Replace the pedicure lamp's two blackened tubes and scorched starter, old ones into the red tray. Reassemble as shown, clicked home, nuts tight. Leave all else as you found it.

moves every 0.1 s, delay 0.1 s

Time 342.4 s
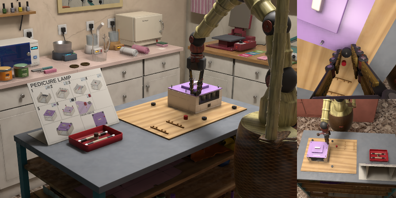C519 R559682819500600500587500451025e605545751

R502499499500561501500
R502499498500561501500
R502499498499561501500
R502499498499561501500
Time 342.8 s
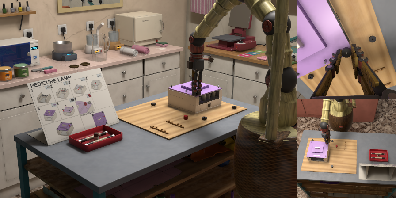C519 R559682819500600500510500400025e605545751

R502499498499561501500
R502499497499561500500
R502499497499562500500
R502499497499562501500
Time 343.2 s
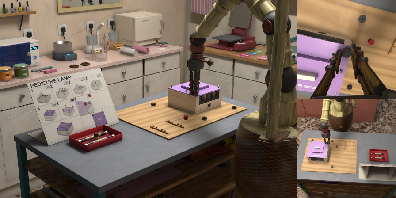C519 R559682820500600501439500421025e605545751

R501499497499561501500
R501499497499561501500
R501499497499561501500
R501499496499561501500
